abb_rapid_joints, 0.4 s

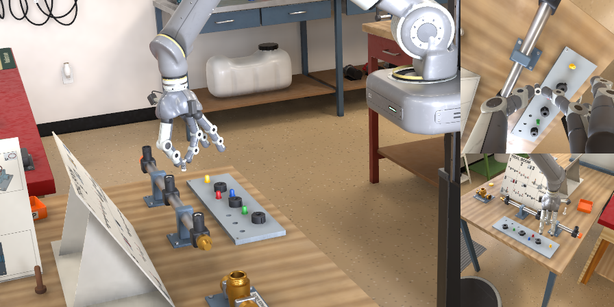R joints 16 47 -18 95 8 48 91, 568 -284 123, -1 0 -100, -85 -53 0, 12, tips 0 -17 176, 30 107 171, 0 18 178, -30 105 171. Torso joints 910. Base. Camera 786 1535 735, -17 -93 -32, -98 21 -7
MoveAbsJ [15.7,47.1,-18.4,95.1,7.8,48.3,91.1], vmax, fine, tool0;
g_MoveTo 11.6;
Set_thumb [0.0,-17.2,175.6];
Set_index [30.3,106.5,170.6];
Set_middle [0.0,17.7,178.4];
Set_ring [-30.3,105.4,171.0];
Set_torso [909.7];
Set_base [0.0,0.0,0.0];

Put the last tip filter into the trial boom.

MoveAbsJ [21.9,54.2,-19.7,76.0,3.1,62.3,85.1], vmax, fine, tool0;
g_MoveTo 0.0;
Set_thumb [0.0,-13.1,174.3];
Set_index [30.3,105.5,170.6];
Set_middle [0.0,10.8,175.4];
Set_ring [-30.3,105.3,171.1];
Set_base [0.2,0.0,0.0];
